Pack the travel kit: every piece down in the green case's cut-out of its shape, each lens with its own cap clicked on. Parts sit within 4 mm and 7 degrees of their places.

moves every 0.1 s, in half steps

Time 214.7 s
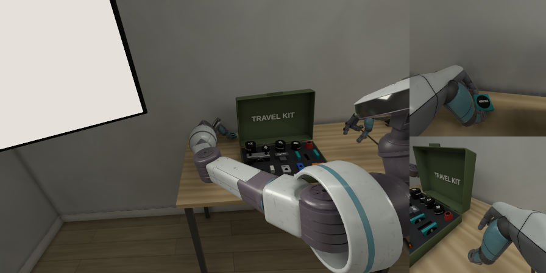C530 R667670492458590489474500596040t522516653i521599655m509554593e771625384 L515691571570571510514500401028t522476653i522410654m509446585e485640427

L499416496
L499404487500500502500m500500496e461444483
L495396466499502506500e441428463
L490400441497502512500e424424445
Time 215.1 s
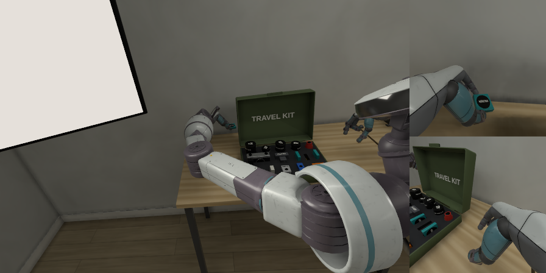C530 R667670492457590489474500596040t522516653i521599655m509554593e771625384 L515671568568572510514500401028t522476653i522410654m509446580e476628422

L486418415497502516500t502481496m500498498e416430426
L486442397496504520500e417434412
L484466394498504520500e427444414
L486484397496504520500e439458421
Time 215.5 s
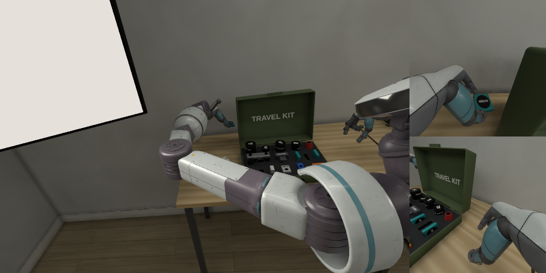C530 R667670492457590489474500596040t522516653i521599655m509554593e771625384 L511658547557581508513501401029t522476653i522409654m509444578e458613404

L487494391495504521500e443464414
L491498381495506523500e449466415
Re500500500 L506496377494506527500e457466417
L526496379495506534500e466468429
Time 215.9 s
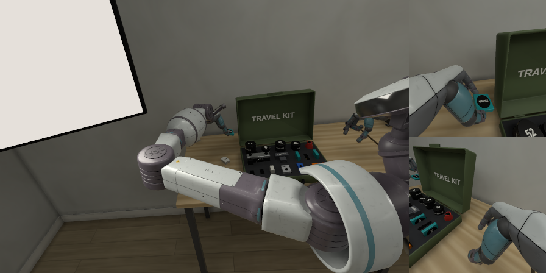C530 R667670492457590489474500596040t522516653i521599655m509554593e771625384 L509657522542591505510501401029t522476653i522409654m509444578e446605386

L555498389493506540500e484468460
L580496407493506541500e501466494
L595498433493506540500e516464528
L596502453494506536500
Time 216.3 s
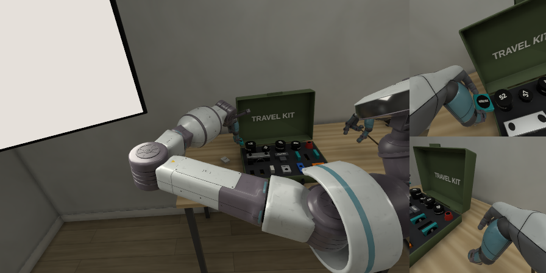C530 R667670492458590489474500596040t522516653i521599655m509554593e771625384 L523657501514599502507501400029t522476653i522409654m509444578e445599382

L595500469495506532500
L593502479496504528500e550466579
L594498484498504526500e560460583
L598500482498504528500e567460586
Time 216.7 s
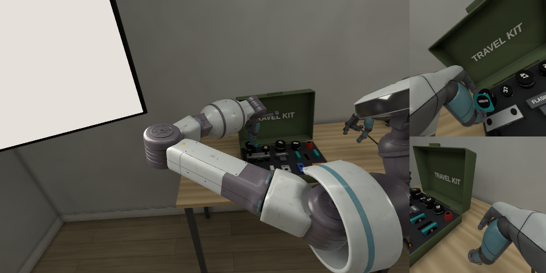C530 R667670492458590489474500596040t522516653i521599655m509554593e771625384 L542657495492600501504501400029t522476653i522410654m509444578e455591398

L613500480497504532500e592458604
L626502478496504536500e616454615
L630502477498504536500e635452613
L628502477500504537500e643470607
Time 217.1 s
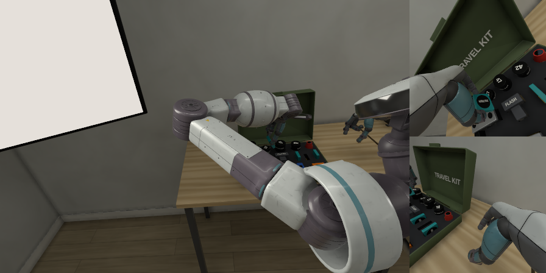C530 R667670492458590489474500596040t522516653i521599655m509554593e771625384 L567658490468595500501501400029t522476653i522410654m509444578e479582421

L626502476500504537500e652480599
L624506476498504536500e663480587
L622512477499504534500e669480572
L620520477501506535500e672490558
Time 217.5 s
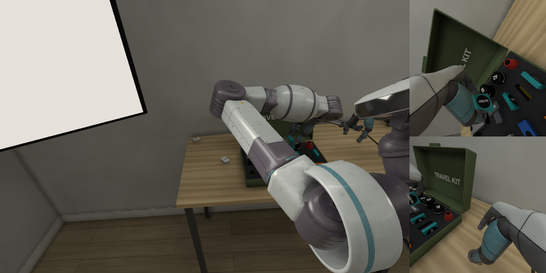C530 R667670492458590488474500596040t522516653i521599655m509554593e771625384 L592658485444583501498500400029t522476653i522410654m509444578e514577440

L603530479502504529500e655500542
L577540484501502523500
L547542492501502515500
L522544494
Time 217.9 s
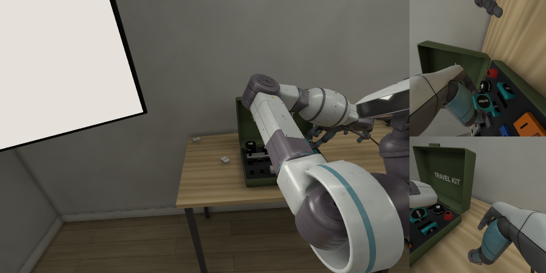C530 R667670492458590489474500596040t522516653i521599655m509554593e771625384 L610666481429571503496501400029t522476653i522410654m509444578e541580447

L507538497
L500528500500502500500
L498518500
L500508500
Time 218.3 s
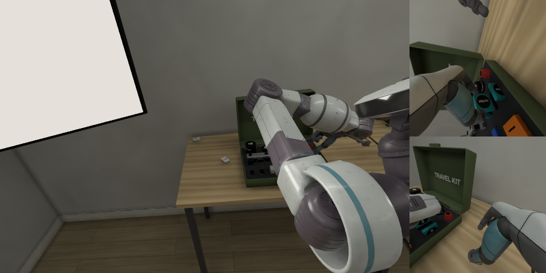C530 R667670492458590489474500596040t522516653i521599655m509554593e771625384 L610672481429570504495501400029t522476653i522410654m509444578e543585448

L500502500
Lt502481497
hold
L500500500
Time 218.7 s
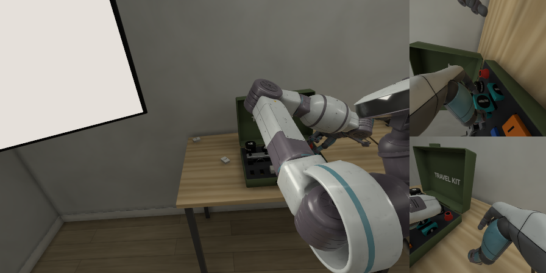C530 R667670492458590489474500596040t522516653i521599655m509554593e771625384 L610673481429571504495501400029t523476653i522410654m509444578e543585448

hold
hold
L499506504500498498500
L499512506
L497514503e504502501
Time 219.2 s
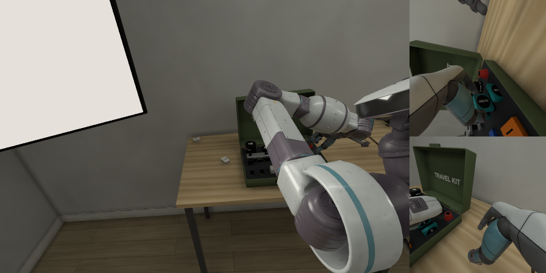C530 R667670492458590489474500596040t522516653i521599655m509554593e771625384 L610674482430571503496501400029t523476653i522410654m509444578e543586448

L500514502
L500518500
L500526498
L500532500498500500500
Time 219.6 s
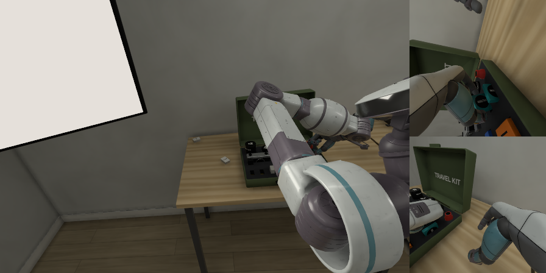C530 R667670492458590489474500596040t522516653i521599655m509554593e771625384 L610678482430571504496501400030t522477653i522410654m509444578e544587449

L498534500
L496528501
L495522503t504478496i502517497
L493518503t502478496i503518497
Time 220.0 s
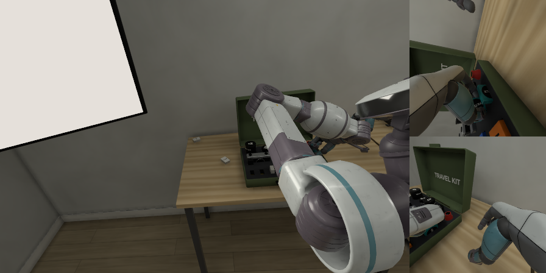C530 R667670492458590489474500596040t522516653i521599655m509554593e771625384 L611682482430571504495501400017t524468652i523418653m509444578e545590449

Lt500486497i502512498
Li502512497
hold
hold
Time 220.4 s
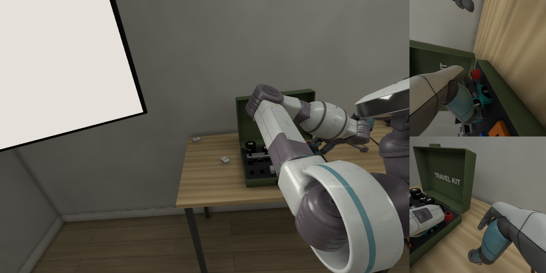C530 R667670492458590489474500596040t522516653i521599655m509554593e771625384 L611682482430571503496501400017t522468652i523418654m509444578e545591450

L496502501t500495499i500504499m500501503
L498494500498500498500t500509501i499490501m500502509
L498480500500500490500t499518501i498480501m500501509
L496466499500500482500t499520501i498478501m500500508e459478491
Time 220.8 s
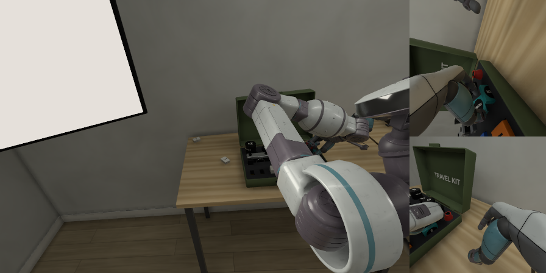C530 R667670492457590489474500596040t522516653i521599655m509554593e771625384 L611679482434575503496501400033t522478653i522405655m509446587e542590449

L488462499499500469500i499487500m500499507
L482462500498498461500
L471468500497498456500
L467474499498500454500m500500501e374512466
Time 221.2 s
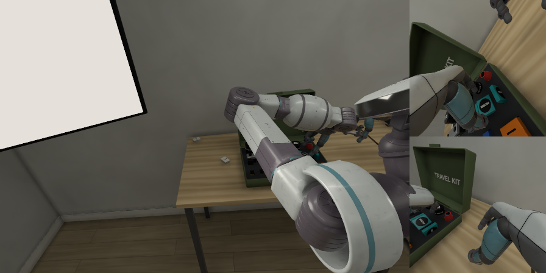C530 R667670492457590489474500596040t522516653i521599655m509554593e771625384 L607672482458591502496500400047t521488653i521397655m509445593e522588445

L469482499498500461500
L476486499499500469500t500499500
L486492499499500477500
L490496500499500485500
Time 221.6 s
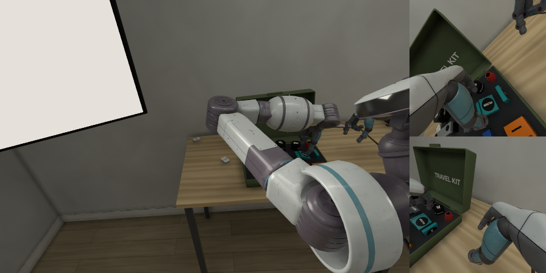C530 R667670492458590489474500596040t522516653i521599655m509554593e771625384 L604669481478598501496501400046t521487653i521397655m509445593e503592439

L494498501498500491500
L496498499499500494500
L498500500
hold
